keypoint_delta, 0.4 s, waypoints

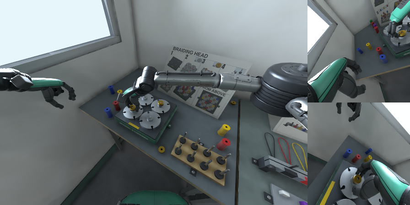R -102 378 344, 2 100 -1, -76 2 65, 34, tips 15 22 124, 24 71 125, 6 71 125, -10 40 65, -21 39 59. L -381 311 317, 0 100 0, -27 0 -96, 38, tips 15 -20 124, 24 -73 125, 6 -73 126, -10 -40 66, -21 -39 60. Base. Head 1 36. Camera 468, 0 71 71, 100 0 0

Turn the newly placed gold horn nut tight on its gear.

R499498503505501535488500465t500500500i500500500m500500500r500500500l500500500 L499500500500499496502499505t500500500m500500500l500500500 B500500500 E501500
